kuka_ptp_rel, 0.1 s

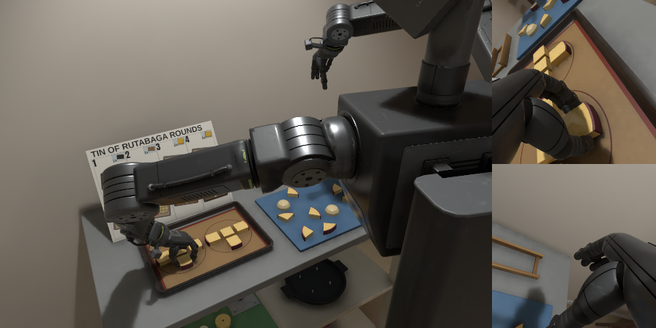R joints 123 13 -110 88 86 -69 77, 568 22 430, 0 0 -100, 100 0 0, 81, tips 13 -10 103, 18 89 104, 3 90 105, -11 90 102, -24 88 86. L joints 26 81 -75 76 151 -43 -115, 330 475 23, -1 -1 -100, -45 89 0, 31, tips 12 -18 104, 20 -61 105, 5 -62 105, -9 -36 47, -18 -35 43. Torso joints 864. Base. Camera -439 359 781, 85 -9 -51, -14 -99 -6

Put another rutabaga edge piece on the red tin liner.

L: PTP_REL {A1 0.70, A2 0.02, A3 -0.84, A4 -0.01, A5 0.27, A6 0.05, A7 -0.16}
L: GRIP(16.3)
